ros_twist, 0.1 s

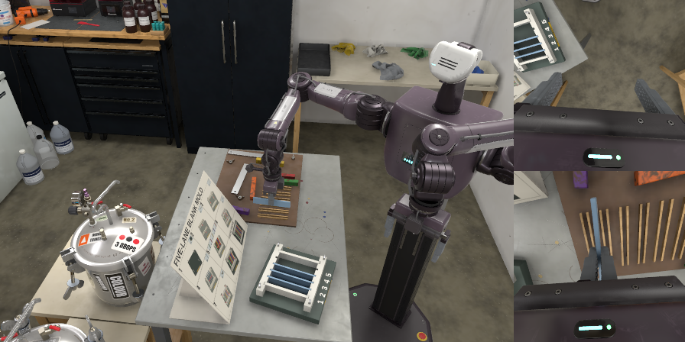R 334 -450 79, 0 0 -100, -87 -49 0, 5. L 511 122 404, 0 0 -100, 0 100 0, 110. Base. Camera 1259 277 1162, -59 -51 -62, -65 76 -1

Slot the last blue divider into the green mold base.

right_twist: {linear: {x: 0.250, y: 0.230, z: 0.074}, angular: {x: 0.00, y: 0.00, z: -0.20}}
right_gripper: {position: 0.000}
left_twist: {linear: {x: 0.000, y: 0.000, z: 0.000}, angular: {x: 0.00, y: 0.00, z: 0.00}}
left_gripper: {position: 0.110}
cmd_vel: {linear: {x: 0.000, y: 0.000}, angular: {z: 0.00}}
